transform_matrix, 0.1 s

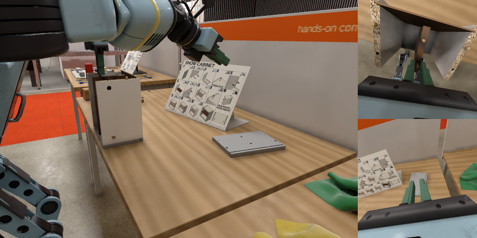R 594 -392 1082, 86 8 -50, 9 -100 0, 14. L 339 -15 1022, 0 0 -100, -1 -100 0, 14. Base. Camera 182 -904 1139, 45 83 -33, 88 -48 1
right matrix: 0.500 0.092 0.861 0.594 0.048 -0.996 0.079 -0.392 0.865 0.002 -0.502 1.082; gripper: 0.014
left matrix: 1.000 -0.005 -0.005 0.339 -0.005 -1.000 -0.002 -0.015 -0.005 0.002 -1.000 1.022; gripper: 0.014
base: 0.000 0.000 0.000

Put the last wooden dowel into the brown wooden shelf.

right matrix: 0.499 0.092 0.861 0.594 0.048 -0.996 0.079 -0.392 0.865 0.002 -0.502 1.082
left matrix: 1.000 -0.005 -0.004 0.337 -0.005 -1.000 -0.003 -0.014 -0.004 0.003 -1.000 1.029; gripper: 0.021
